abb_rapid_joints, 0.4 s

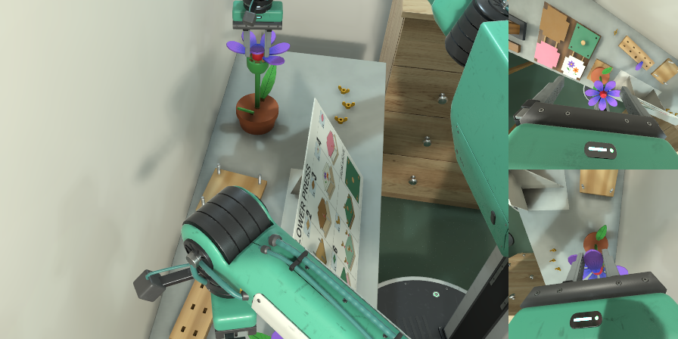R joints 108 85 -107 111 -86 89 124, 471 -498 308, 1 5 -100, 99 -14 0, 34. L joints 113 44 -98 94 107 -97 51, 600 241 463, 0 0 -100, 0 -100 0, 110. Torso joints 723. Base. Camera 614 553 1143, -8 -63 -77, -99 13 0
T_ROB_R: MoveAbsJ [108.4,85.1,-107.2,110.6,-86.0,88.7,123.6], vmax, fine, tool0;
T_ROB_R: g_MoveTo 34.5;
T_ROB_L: MoveAbsJ [113.5,43.9,-97.9,94.5,107.4,-97.2,50.5], vmax, fine, tool0;
T_ROB_L: g_MoveTo 110.0;
Set_torso [723.2];
Set_base [0.0,0.0,0.0];

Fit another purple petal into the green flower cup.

T_ROB_R: MoveAbsJ [108.0,84.8,-107.5,110.2,-86.7,89.1,123.5], vmax, fine, tool0;
T_ROB_R: g_MoveTo 24.5;
Set_base [0.0,-0.1,0.0];
